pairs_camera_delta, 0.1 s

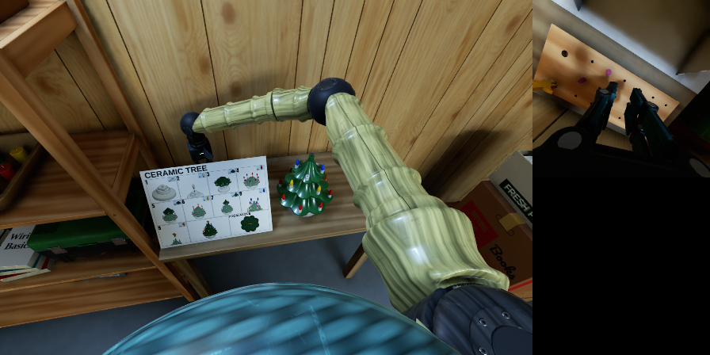R -254 -31 1007, 1 67 74, -92 30 -26, 24. Base. Head -19 49. Camera 848, 0 -65 -76

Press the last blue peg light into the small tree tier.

position x=-22 y=+8 z=+11 rotation rx=+1.0 ry=+5.2 rz=+6.1 | base forward=+0 left=+0 turn_left=+0.0 | head pan=+0.2 tilt=+0.0
